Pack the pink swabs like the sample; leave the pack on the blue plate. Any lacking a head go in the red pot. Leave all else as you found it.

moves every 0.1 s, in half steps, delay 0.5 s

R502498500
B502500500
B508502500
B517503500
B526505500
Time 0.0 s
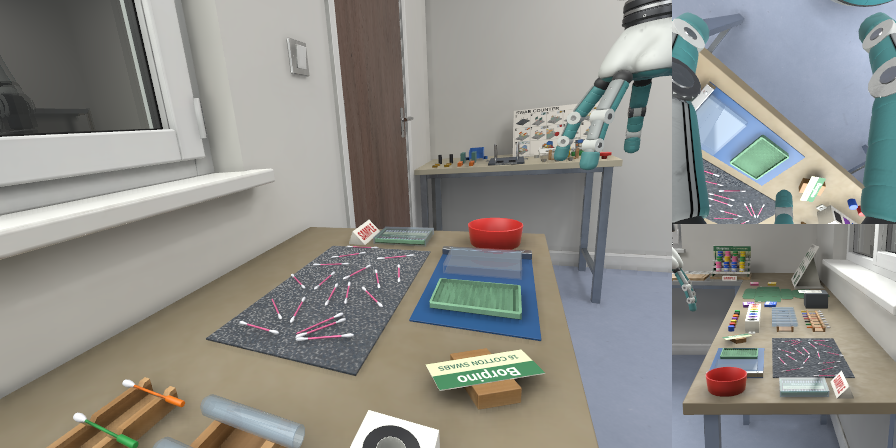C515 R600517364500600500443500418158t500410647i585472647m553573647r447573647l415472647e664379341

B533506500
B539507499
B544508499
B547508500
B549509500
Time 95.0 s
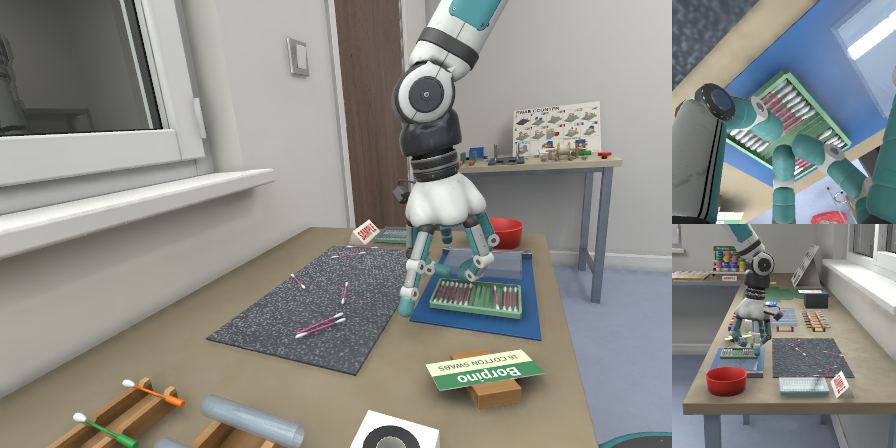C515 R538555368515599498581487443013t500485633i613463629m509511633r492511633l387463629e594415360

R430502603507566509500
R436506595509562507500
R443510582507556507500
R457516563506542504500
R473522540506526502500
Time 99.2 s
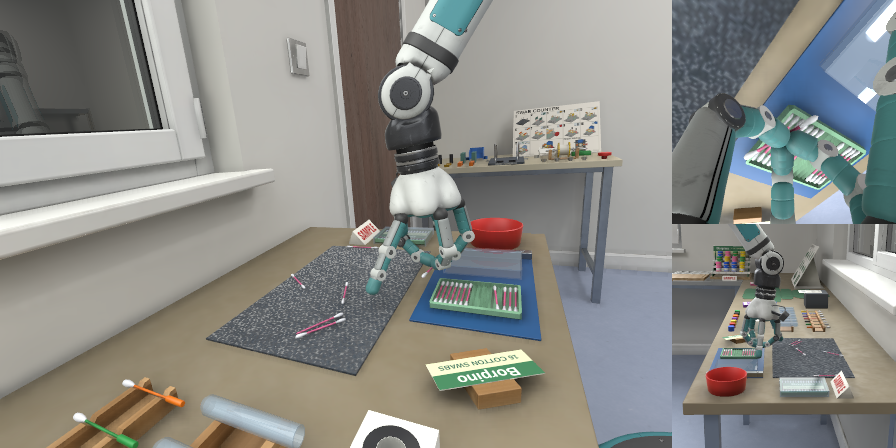C515 R539555368515599498578488439000t500493633i606465635m507506634r494506634l390464632e595414359

hold
R504504504500504500500
R507510509500506500500
R505508508
R504502504
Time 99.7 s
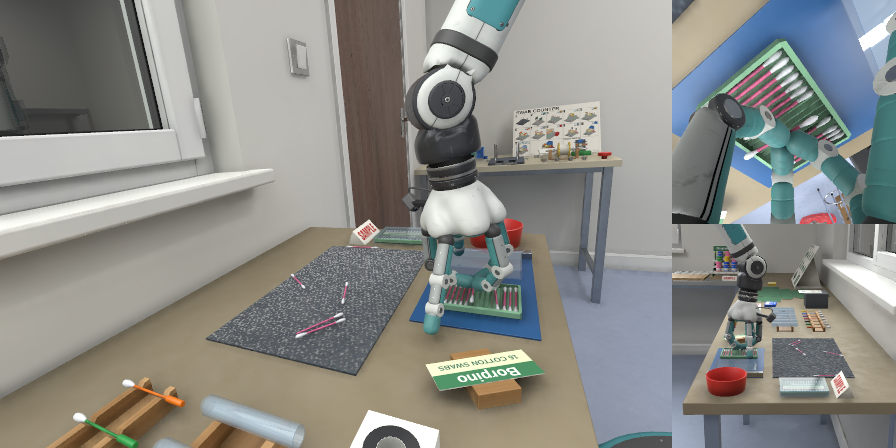C515 R545558360518598501588485455000t500493633i606465635m507506634r494506634l391464632e595414356

hold
hold
Ri504499497m497499499r502499499l498499499
Rt500501500i501500499m499500500r501499500l499500499
Rt500499500i501500500m500501500r500501500l501500500
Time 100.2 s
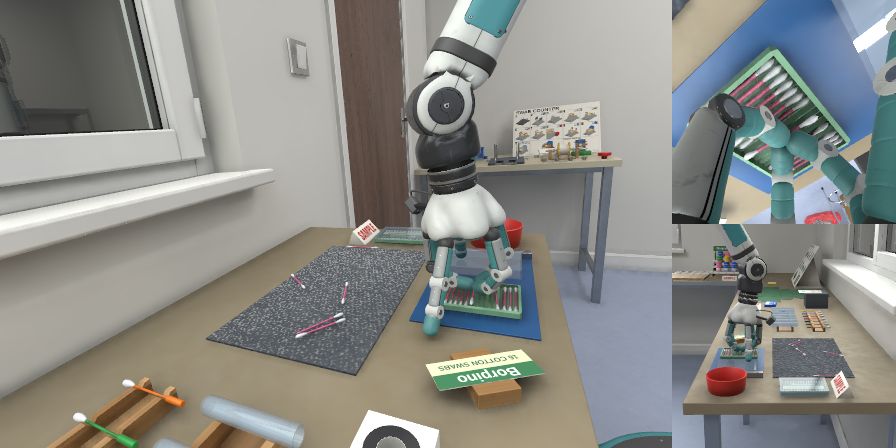C515 R546560361518598500586484452000t500493633i606465635m507506634r494506634l391465633e594415357

Rt500498500i501499499m501502499r500501499l499500499
Rt500494500i504498496m502504499r498504499l498499498
Rt500493500i505498495m502505499r498505499l496499497
Ri505499496r498504499
Rm500503500
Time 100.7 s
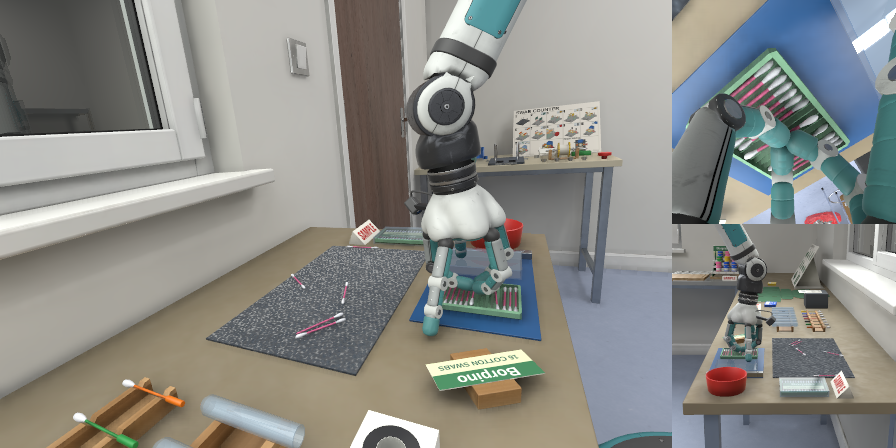C515 R546560361518598500587484452001t500493633i606466635m507506634r493507635l391465633e594415357

Rm500501500
R502494500i501500499r500501500
R502490500
R502484500
R502480500l500500499
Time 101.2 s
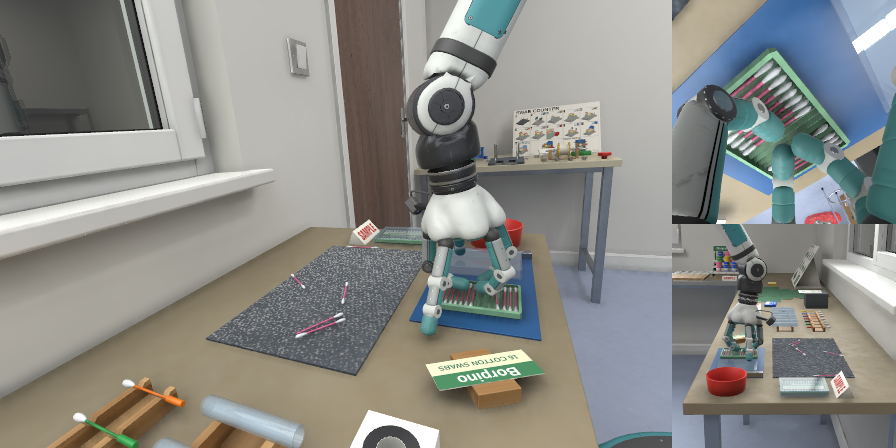C515 R546560361518598500587484452013t500486633i612464630m509512633r491511633l387464629e594415357

R498484502500506500500
R494490504500514500500
R488494505500526502500l496499496
R481496509500538504500l496499496
R473496510500554504500
R465494513502568504500l496498496
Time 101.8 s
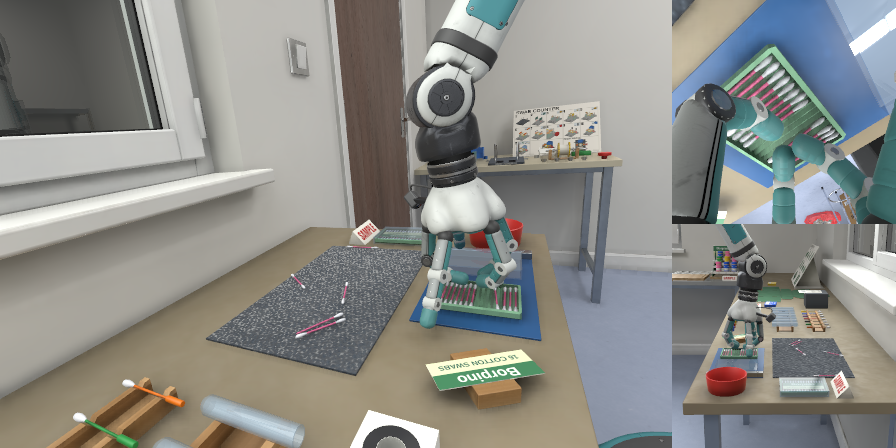C515 R546556361518598500586485452013t500485633i613464629m509512633r491512633l388464630e596413356

R459496515504580504500
R453496516504588504500
R451496516504590504500l499500499
R453496516506592504500
R453496516506594504500
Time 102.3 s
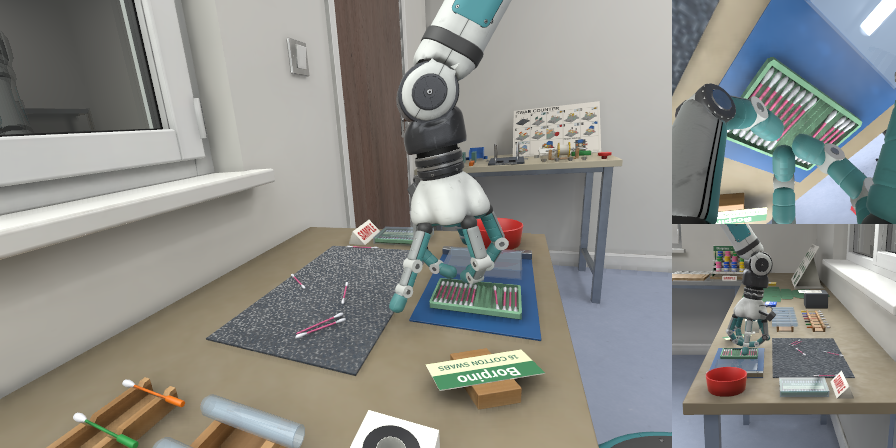C515 R540555363515599494563486424013t500485633i613464629m509512633r491512633l390465632e595414359

R451498516506594502500l498499498
R451500514506592500500
R451500514506592500500l498499498
R451502514506592500500
R451502514506592498500
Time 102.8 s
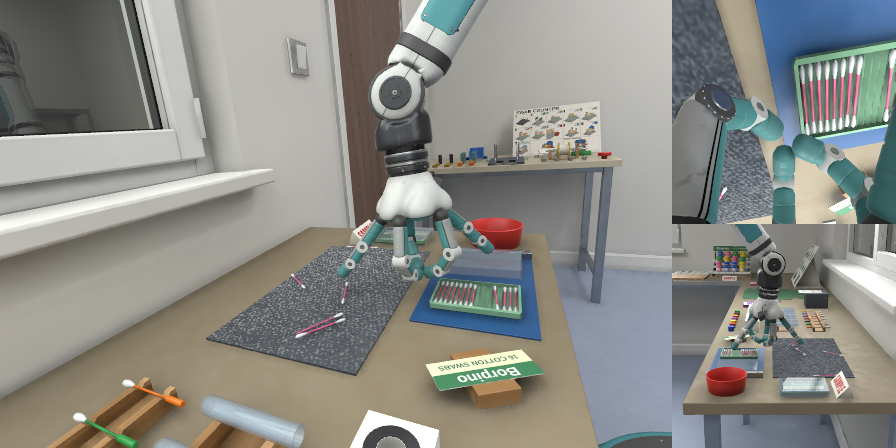C515 R526555367504599491484492402013t500485633i613464629m509512633r491512633l389464631e591417362

R457504515504584496500
R461508513502572498500
R469510510502560498500
R477510506502546498500
R486514505502530500500
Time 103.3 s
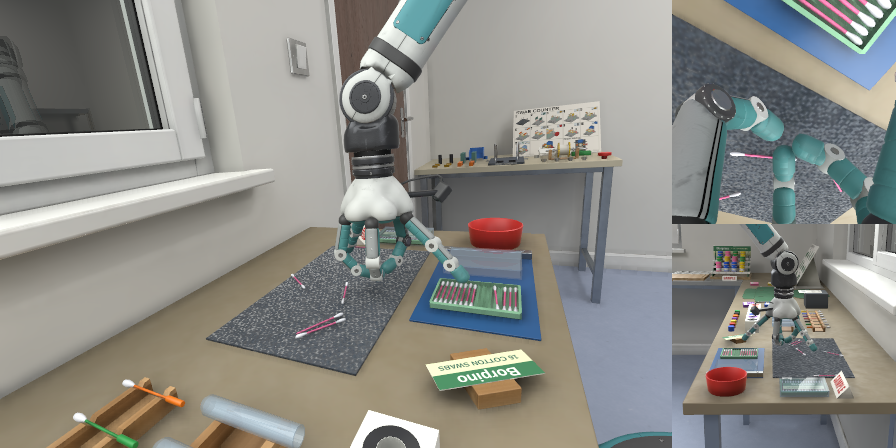C515 R511555371498600496413496450013t500485633i613464629m509512633r491512633l387463629e585423362

R494518504500518500500
R498510502500508500500
hold
hold
hold
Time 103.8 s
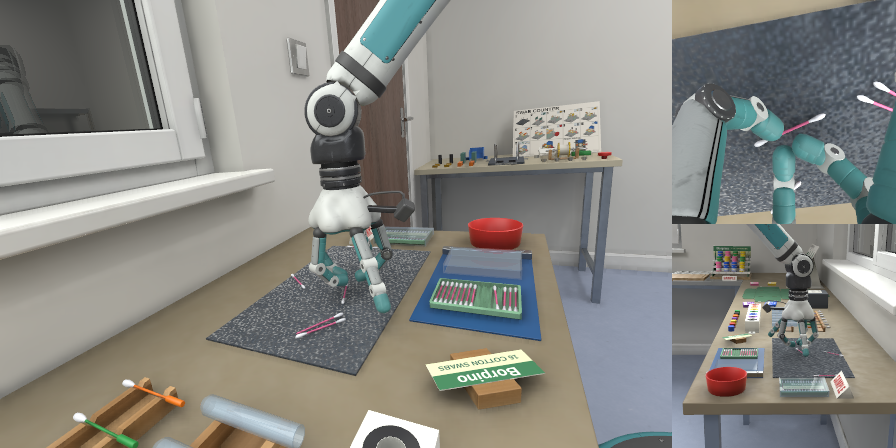C515 R502558374500600500400500506013t500485633i613464629m509512633r491512633l387463629e579430363

R500498500
R498496502500502500500
R496498502
R496498502500502502500
hold
hold
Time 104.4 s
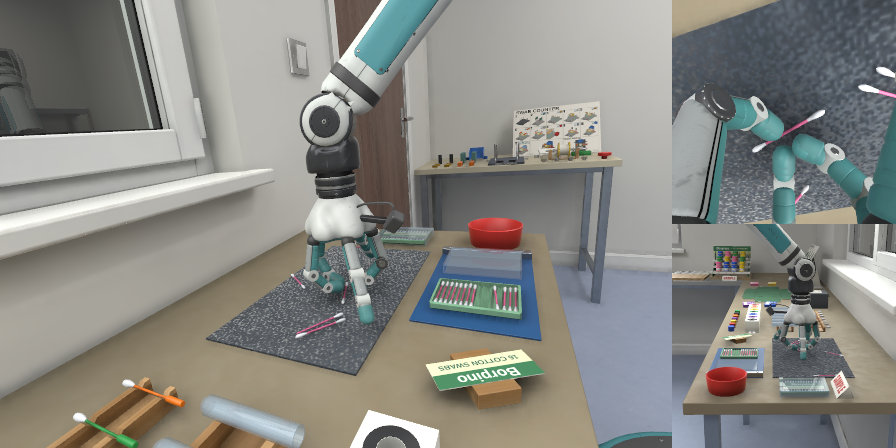C515 R501561374500600500401500512013t500485633i613464629m509512633r491512633l387463629e578431363

hold
R502510502
R502518502
R502514500
hold
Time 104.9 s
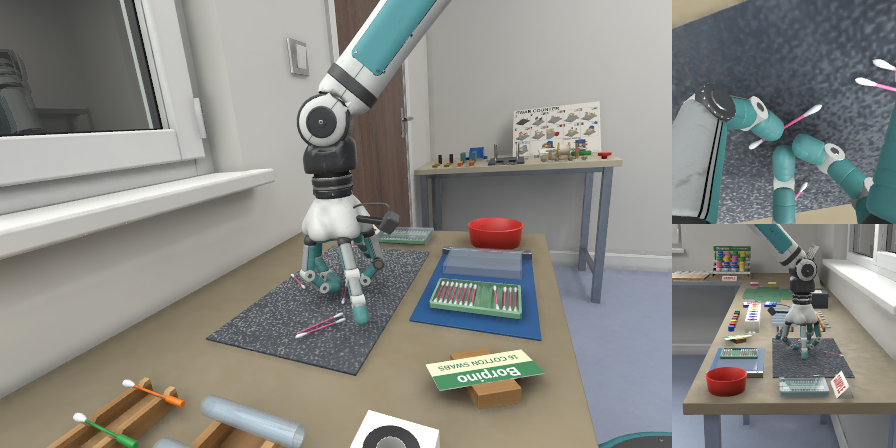C515 R500561374500600500401500513013t500485633i613464629m509512633r491512633l387463629e577432363

hold
Rt500502500m499499500r501499500
Rt500505500m497496500r503496500
hold
Rt500505500m497496500r503496500
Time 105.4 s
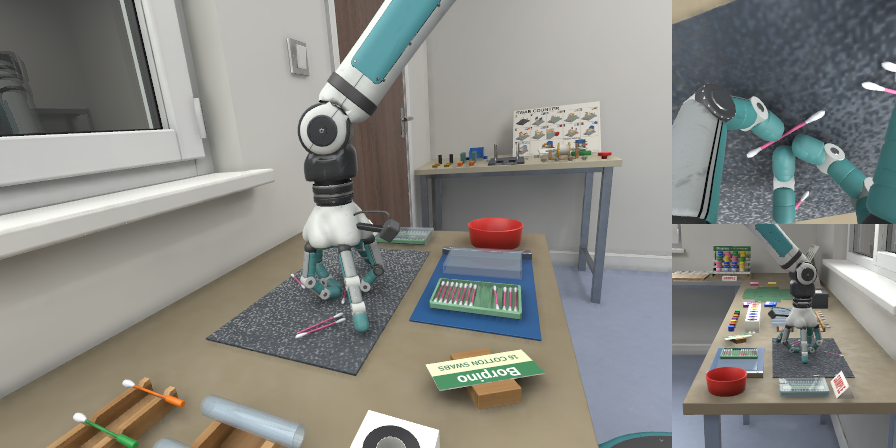C515 R500563374499600500401499513013t500486632i613464629m509511633r491512633l387463629e576433363

Rt500505500m497496500r503496500
Rt500505500m496496501r504496500
R504498500500500498500t500504500m495495502r504495501
R504494500t500500499i499500501m498500498r502500498l501500501
R506488500i498500502l501501501
R506478500500494502500r502501497l502501502
R510470499500486502500t500502499i497501502m497499498r503499498
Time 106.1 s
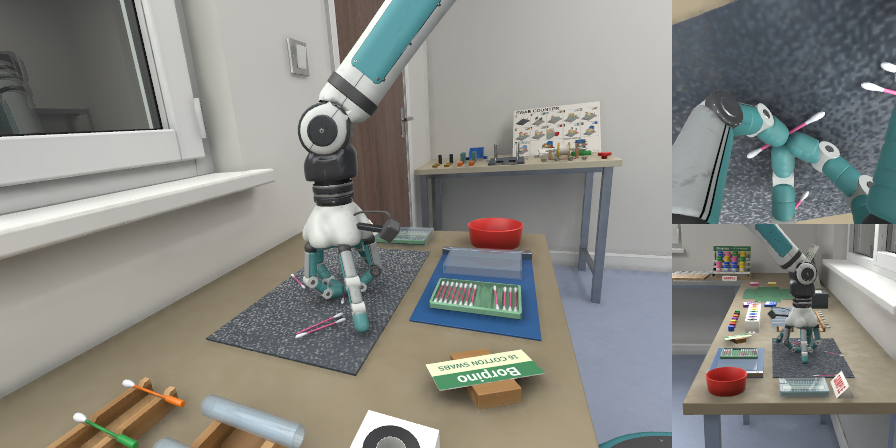C515 R499563374499600500401499513001t500493633i613464629m506506633r493507633l387463629e576433363

R516472495500474502500i499500501m497499499l501500501
R525478492498460502500
R533482491498446502500i499500500
R543484489498434502500i499500500
R549486484496420502500
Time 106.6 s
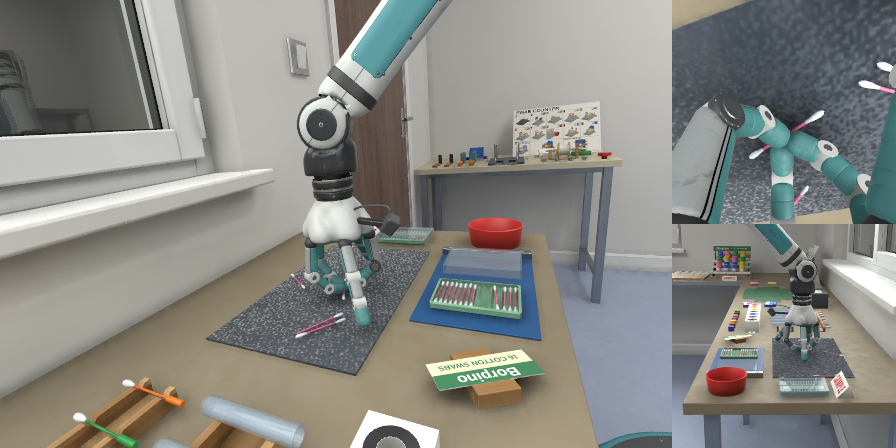C515 R500560374500600500400500510001t500493632i612464630m507506633r493507633l388464630e578430363

R554490482494410502500i500501500
R555492484494408502500i500500501
R555494484494406502500
R556496482492404499500
R558498483492404497500
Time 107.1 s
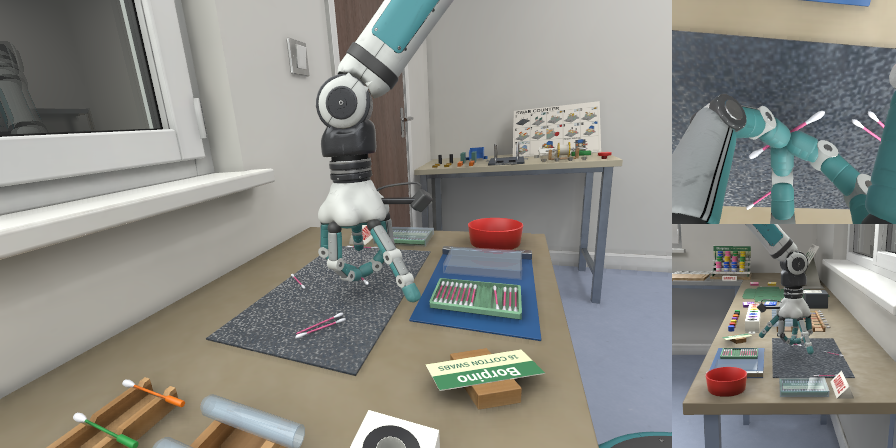C515 R509555372498600498408497461000t500494633i609464632m506506633r493507633l389464631e585423362

R556498482494406498500i501500499
R556500480494406498500
R556502480494406496500
R556502482496408494500
R549502484498414496500
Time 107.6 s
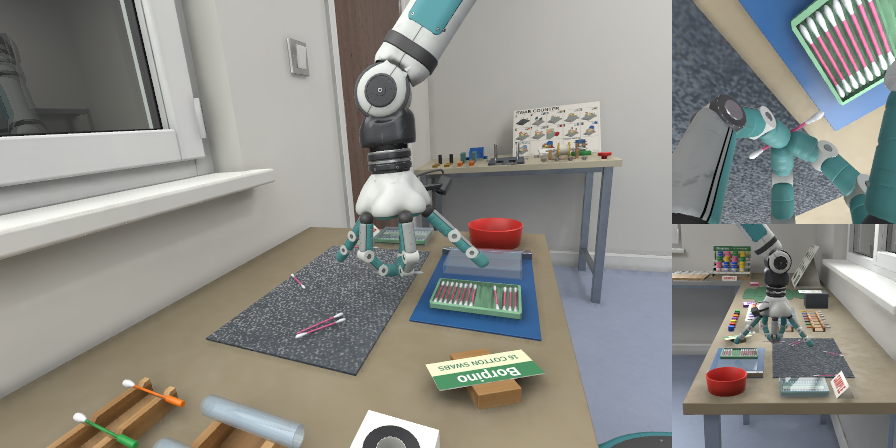C515 R524554366503600491473492404000t500494633i610464632m506506633r493507633l389464631e592417361

R543504485498426496500
R535506489498440496500
R529506490498454496500
R519508493498470498500
R512510497500482500500
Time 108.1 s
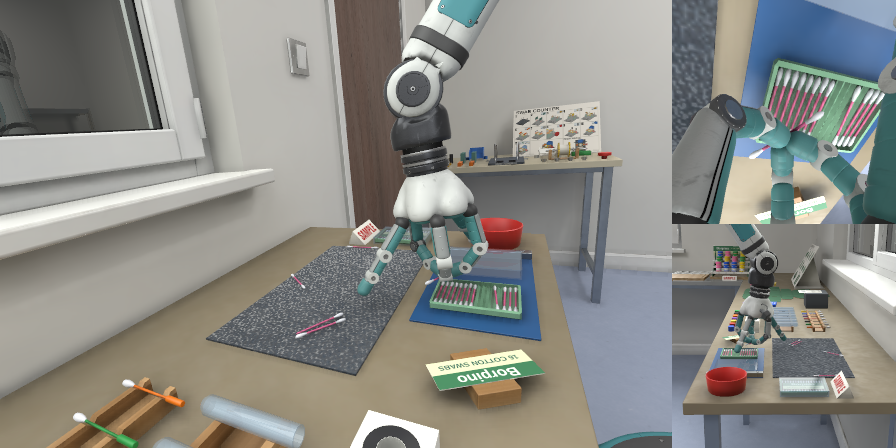C515 R539554362514599494557487419000t500494633i609465633m506506633r493507633l389464631e595414358

R508506499500492500500
hold
R502498500500500500500
hold
R502500500
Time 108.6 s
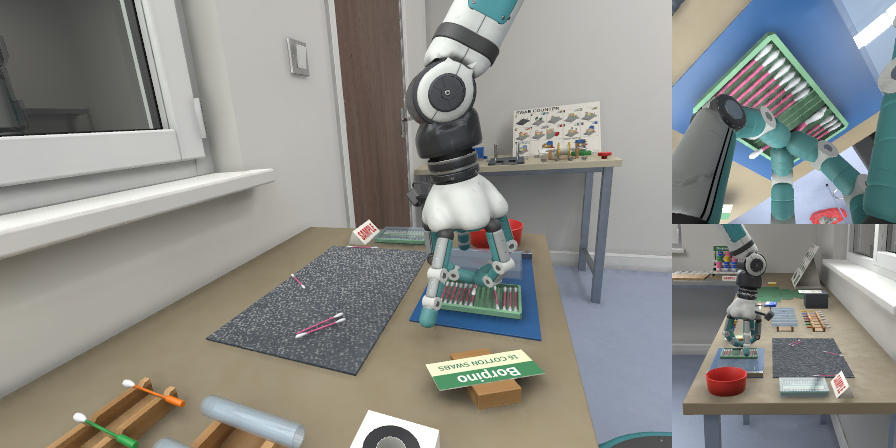C515 R546557359518598500586484452000t500494633i609465633m506506633r493507633l389464631e596413355

R500508502500506500500
R500514504500510502500
hold
R502502502
hold
R502498500
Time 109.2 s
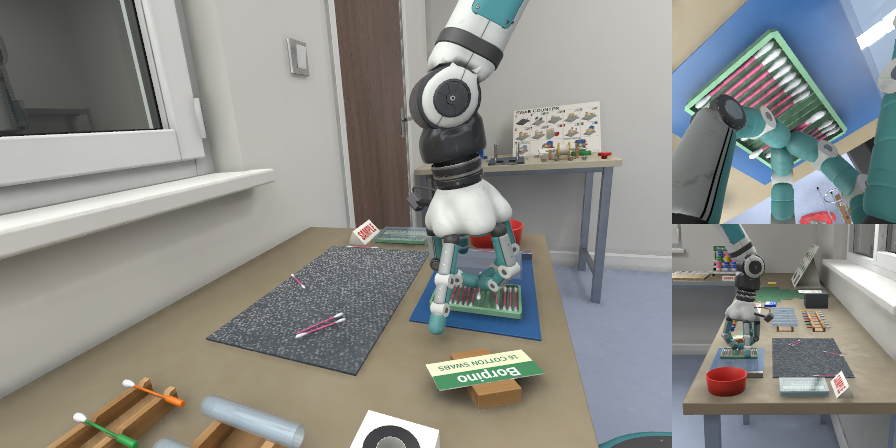C515 R547558359518598500587484453000t500494633i609465633m506506633r493507633l389464631e595414355

Ri502500499m498499499r502499499
Rt500501500i501500500m499500500r501500500
Rt500499500m500501500r500501500
hold
Rt500497499m501501499r499502499
Rt500494500i502499498m502504499r498504499l499500499
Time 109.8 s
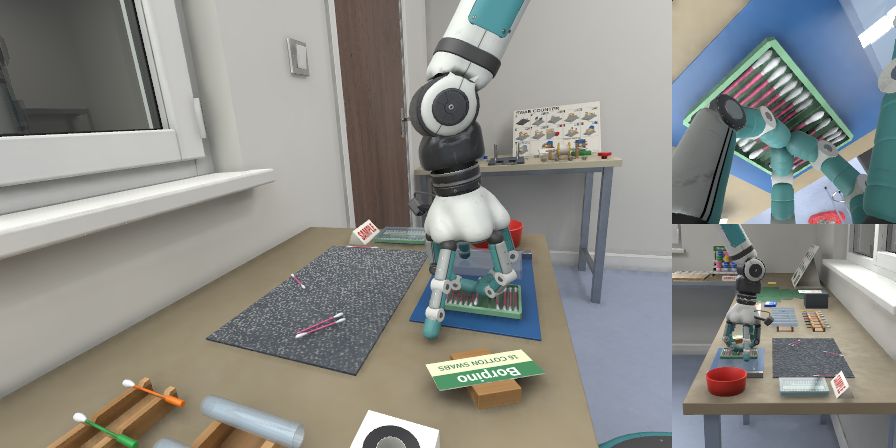C515 R547560359518598500586485451000t500494633i609465633m506506633r493507633l389464631e594415356

Rt500493500i503499497m502505499r498505499
Ri504499496r499503500l498500498
hold
Ri504499496m500501500l497499497
hold
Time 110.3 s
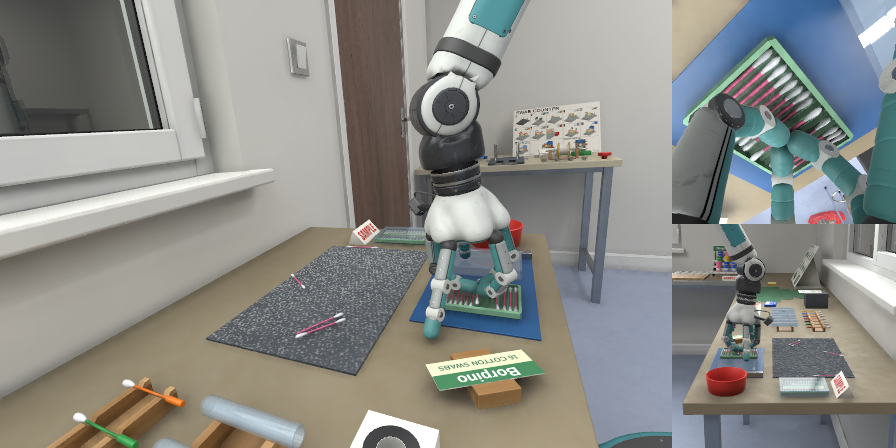C515 R547560359518598500586485451004t500492632i608465633m507507633r492508633l389464631e594415356

R502494500l496498496
R502490500
R502484500l497499497
R502480502500502500500l500500499
R496484504500508500500
R485490509500516502500l499500499
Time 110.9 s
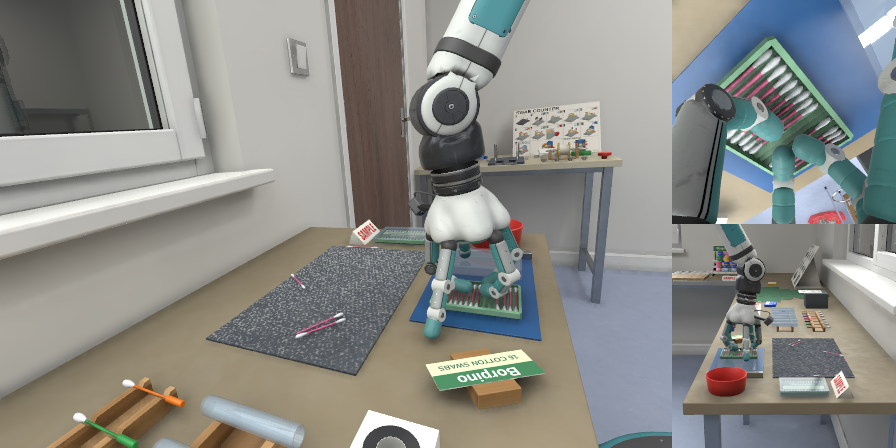C515 R547560359518598500586485451013t500486633i609465633m509512633r491512633l389464631e594414356

R468492518500530502500l496499496
R454494524500546504500l496499496
R435496531502564506500
R423496538504576506500l497499497
R414496543504584506500
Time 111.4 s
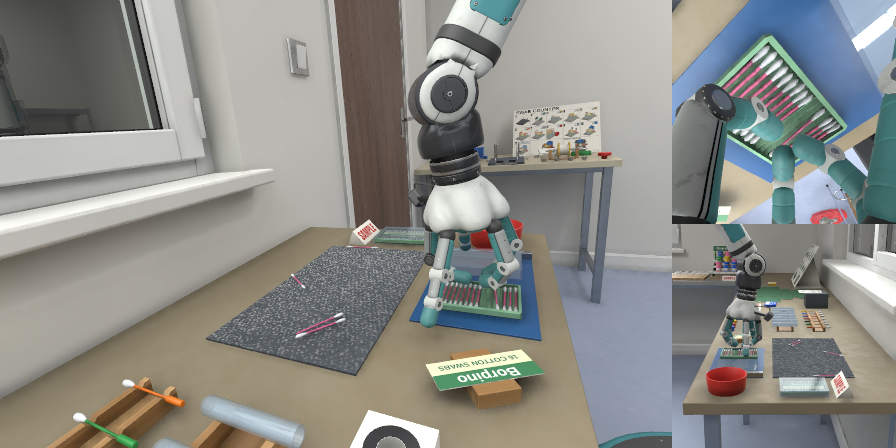C515 R545556360517598499583485447013t500486633i609465633m509512633r491512633l390464632e596413356

R410496545506588506500
R408496545506590504500
R408498543506590504500
R408500545508590505500
R408500543508590503500
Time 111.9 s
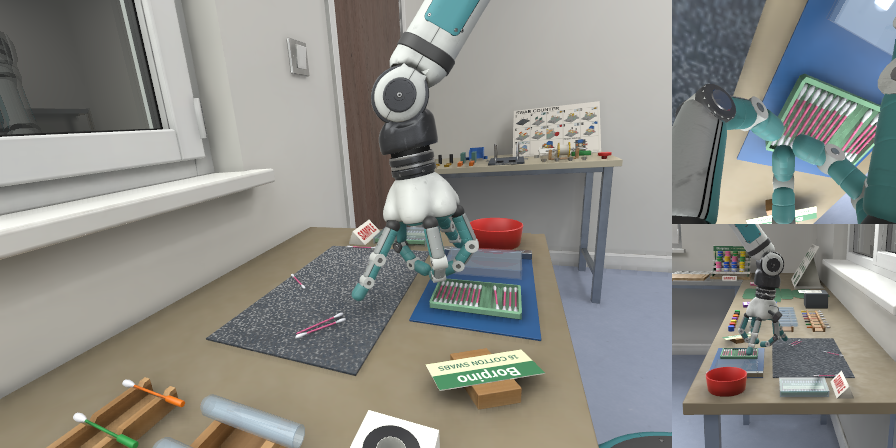C515 R528555368511599493543489410013t500486633i609465633m509512633r491512633l389464631e589419362

R410504541508586503500
R419506540508580501500
R431508535506568500500
R446512528504554500500
R467516517504536500500
